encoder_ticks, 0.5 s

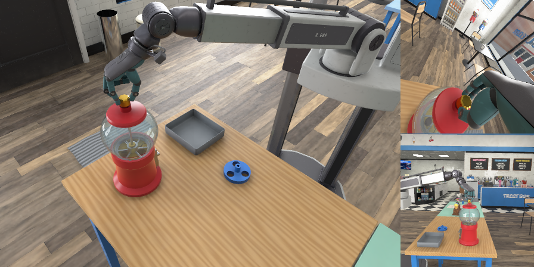R joints 38 100 219 -3 -63 6, 682 -492 353, 1 0 -100, 73 -69 1, 22, tips 15 28 121, 23 65 123, 6 66 123, -8 31 78, -18 32 69. Torso joints 692. Base. Camera 1153 -5 835, -65 -34 -68, -49 87 3
2484,3185,219,2011,1334,2114,22,15,28,121,23,65,123,6,66,123,-8,31,78,-18,32,69,692,0,0,2048

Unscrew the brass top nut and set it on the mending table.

2532,3183,235,2249,1287,1714,3,20,69,99,20,42,115,5,42,111,-8,29,70,-16,30,61,692,0,0,2048
